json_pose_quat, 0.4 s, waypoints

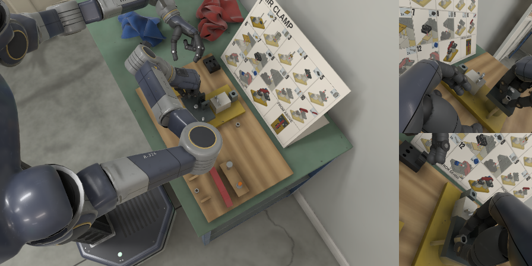R 465 56 120, -3 -20 -98, 99 -14 0, 1, tips 15 35 124, 16 58 125, 6 44 63, -10 42 56, -22 42 51. L 517 174 139, -49 -74 -46, -83 56 0, 51, tips 15 -14 124, 23 -79 125, 7 -80 126, -10 -40 65, -21 -39 59. Base. Camera 267 -411 1049, 16 33 -93, 88 -48 -2
{"right": {"position": [0.465, 0.056, 0.120], "rotation": [0.067, 0.752, 0.651, -0.078], "gripper": 0.001, "thumb": [0.015, 0.035, 0.124], "index": [0.016, 0.058, 0.125], "middle": [0.006, 0.044, 0.063], "ring": [-0.010, 0.042, 0.056], "little": [-0.022, 0.042, 0.051]}, "left": {"position": [0.517, 0.174, 0.139], "rotation": [0.458, 0.401, -0.755, 0.245], "gripper": 0.051, "thumb": [0.015, -0.014, 0.124], "index": [0.023, -0.079, 0.125], "middle": [0.007, -0.080, 0.126], "ring": [-0.010, -0.040, 0.065], "little": [-0.021, -0.039, 0.059]}, "base": [0.000, 0.000, 0.000]}

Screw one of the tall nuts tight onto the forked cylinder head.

{"right": {"position": [0.466, 0.056, 0.120], "rotation": [0.061, 0.837, 0.536, -0.091], "gripper": 0.000, "thumb": [0.017, 0.050, 0.119], "index": [0.018, 0.045, 0.120], "ring": [-0.010, 0.042, 0.057]}, "left": {"gripper": 0.050, "ring": [-0.010, -0.040, 0.066]}}
